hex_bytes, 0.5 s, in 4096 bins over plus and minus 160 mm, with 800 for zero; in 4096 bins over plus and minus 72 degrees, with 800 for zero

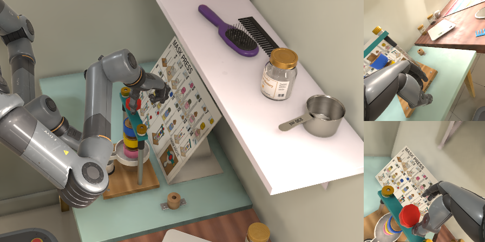R -19 1075 1218, 0 100 0, 78 0 63, 79, tips 17 -1 123, 28 94 125, 6 94 125, -13 40 67. L -212 1268 1135, -1 100 0, -99 -1 10, 34, tips 17 -21 124, 26 -72 125, 6 -72 125, -13 -40 66. Base. Camera 1350, 5 68 73, 100 -8 0

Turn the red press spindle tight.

A4B88E80F80080080047080880E803800800800800800800800800800800800800800800800A4C8008008008008008008008008008008008008008007FF
